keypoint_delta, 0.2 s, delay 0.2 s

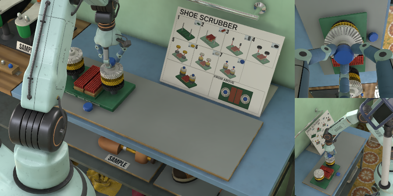R -173 1087 1386, 0 100 1, -93 0 -36, 31, tips 0 -23 146, 20 11 146, -21 14 146. Base. Camera 1274, -3 68 74, 100 4 0

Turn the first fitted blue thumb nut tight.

R499500500483500461519500538t500513495i484492492m516487492 B500500500
